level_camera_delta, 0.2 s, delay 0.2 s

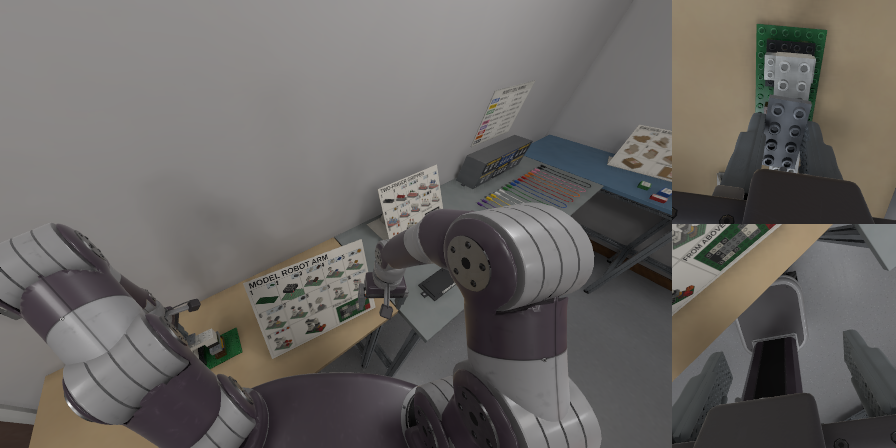R 124 604 303, 0 100 0, 100 0 1, 94. L -454 704 234, 0 100 0, -40 0 92, 31. Base. Camera 872, 0 69 72, 100 0 0

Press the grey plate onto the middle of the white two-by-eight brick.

R500500500500500500500 L504514509501488500492 B500500500
